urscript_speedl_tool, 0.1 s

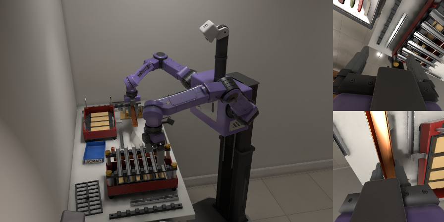R -211 966 1822, 1 100 -1, -99 1 -17, 31. L -57 814 1163, 0 100 0, -49 0 87, 94. Base. Camera 1975, 0 46 89, 100 1 0

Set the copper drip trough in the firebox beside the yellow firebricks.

speedl(in_tool([-0.185, 0.172, -0.006, -0.01, 0.03, -0.06]), a=5) # right
rq_move(199) # right
speedl(in_tool([0.000, 0.000, 0.000, 0.00, 0.00, 0.00]), a=5) # left
rq_move(0) # left
set_base([0.000, 0.000, 0.00])
